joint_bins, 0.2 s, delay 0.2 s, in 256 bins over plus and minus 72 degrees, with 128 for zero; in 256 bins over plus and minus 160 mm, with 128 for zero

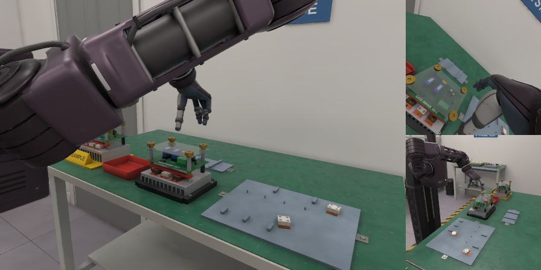R joints 130 41 -115 127 77 -70 88, 451 -87 194, 0 0 -100, 100 1 0, 81, tips 13 -10 103, 20 89 104, 5 90 105, -8 34 60, -17 32 58. Torso joints 565. Base. Camera -59 -476 324, 80 55 -24, 57 -82 2

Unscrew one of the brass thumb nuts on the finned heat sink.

129 122 126 128 128 127 138 209 128 137 129 128 116 129 128 118 128 128 128 127 128 128 128 128 128 128 128
